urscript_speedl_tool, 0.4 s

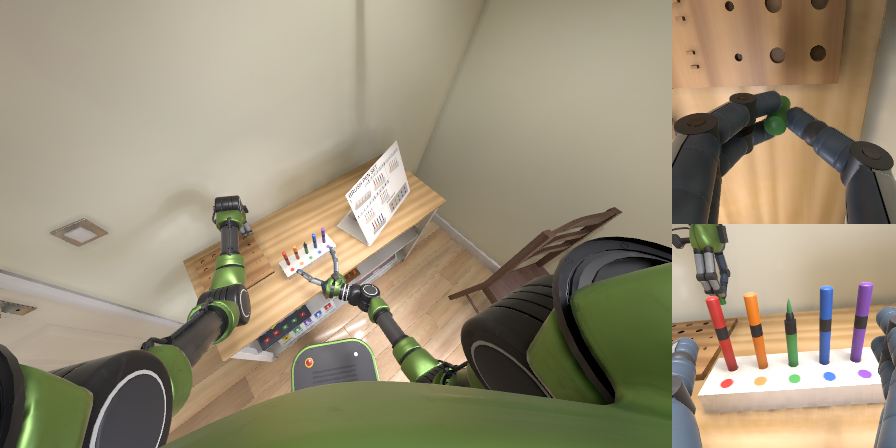R -74 807 347, -59 0 81, 81 0 59, 126, tips 0 -75 146, 12 74 147, -12 74 147. L -385 831 505, 3 100 -6, -46 7 88, 3, tips 0 9 145, 12 -10 147, -12 -11 146. Base. Camera 939, 0 84 54, 100 0 0

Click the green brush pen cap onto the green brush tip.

speedl(in_tool([0.000, 0.001, -0.001, 0.00, 0.00, 0.00]), a=5) # right
rq_move(0) # right
set_thumb([0.000, 0.000, 0.000]) # right
set_index([0.000, 0.000, 0.000]) # right
set_middle([0.000, 0.000, 0.000]) # right
speedl(in_tool([-0.173, -0.158, -0.082, 0.07, 0.06, 0.43]), a=5) # left
rq_move(255) # left
set_thumb([0.000, 0.000, 0.000]) # left
set_index([0.000, 0.000, 0.000]) # left
set_middle([0.000, 0.003, 0.000]) # left
set_base([0.000, 0.000, 0.000])
